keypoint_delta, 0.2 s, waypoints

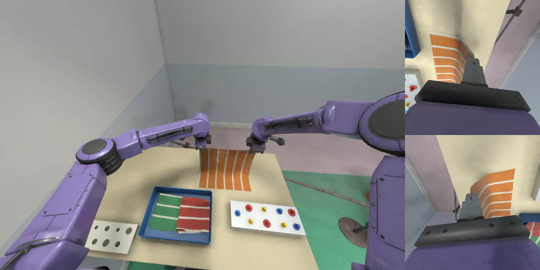R 257 545 441, 7 97 22, -9 22 -97, 2. L -2 547 462, 4 98 22, 8 -22 97, 2. Base. Head 3 44. Camera 1536, 0 70 72, 100 0 0

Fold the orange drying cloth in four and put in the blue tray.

R502522520499497507500496516 L501522521502498505502497514 B500500500
